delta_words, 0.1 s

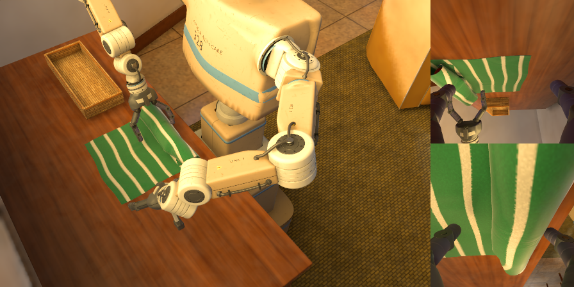R -191 1009 862, 28 91 -31, 83 -7 56, 104, tips 0 -60 146, 0 61 146. L -159 932 570, -37 76 53, -83 0 -56, 119, tips 0 68 146, 0 -67 147. Base. Camera 1059, 0 78 62, 100 0 0

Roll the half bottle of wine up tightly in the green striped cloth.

R left 34 up 10 near 24 tipaway 2 tipright 4 close 2t500500500i500498501 L down 1 open 1t500500500i500499500
